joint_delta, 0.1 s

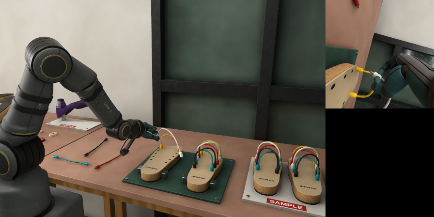R joints 86 20 57 135 -24 -37 -64, 495 -205 95, 58 -64 -50, 80 56 20, 0, tips 15 29 90, 16 46 92, 5 38 52. Torso joints 428. Base. Camera -371 -593 454, 89 38 -26, 39 -92 -1

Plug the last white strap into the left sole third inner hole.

R447534447504535466405499t502518489i504483487m500500500
